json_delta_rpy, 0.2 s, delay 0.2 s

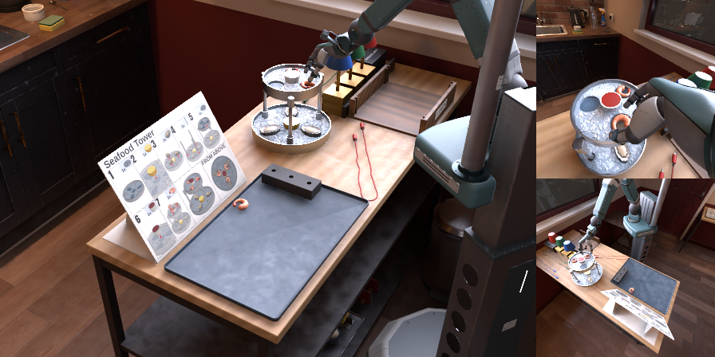R 597 263 1088, 9 55 -83, 96 -28 -9, 33, tips 15 13 124, 15 80 125, 6 43 71. Base. Camera -990 1106 2016, 73 -33 -60, -41 -91 -1

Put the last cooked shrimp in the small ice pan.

{"arm": {"position": {"x": -37.6, "y": 29.9, "z": -6.6}, "rotation": {"roll": -6.5, "pitch": -3.1, "yaw": 11.9}, "grip": 0.36}}
